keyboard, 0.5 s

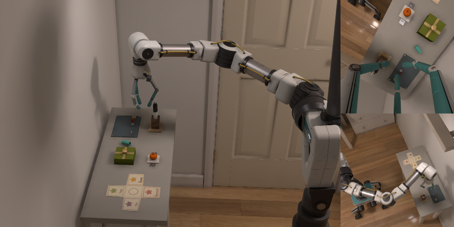R -125 1141 1779, 0 100 0, -100 0 4, 35, tips 0 -29 200, 19 11 199, -19 11 200. Base. Camera 1301, 0 56 83, 100 0 0

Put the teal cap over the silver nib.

> a24 f25 s22 q56 x1
